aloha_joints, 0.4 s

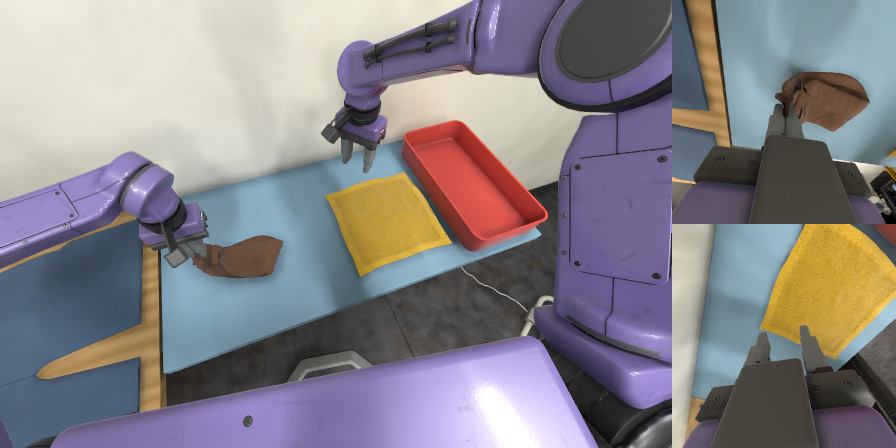R joints 137 4 21 84 -2 -67 85, 560 -139 922, 0 0 -100, -67 -74 0, 44. L joints 107 64 69 125 62 99 -142, 413 229 873, 0 2 -100, 15 -99 -2, 6. Torso joints 679. Base. Head -10 58. Camera 118 -11 1380, 52 -9 -85, -17 -99 0
[1.874, 1.112, 1.208, 2.178, 1.088, 1.734, -2.482, 0.06, 2.397, 0.064, 0.370, 1.474, -0.034, -1.175, 1.491, 0.47, 0.679, 0.000, 0.000, 0.000, -0.173, 1.014]

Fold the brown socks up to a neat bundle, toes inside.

[1.925, 0.572, 1.205, 1.941, 1.061, 2.046, -2.385, 0.06, 2.394, 0.064, 0.370, 1.474, -0.035, -1.171, 1.489, 0.47, 0.680, 0.000, 0.000, 0.000, -0.173, 1.013]
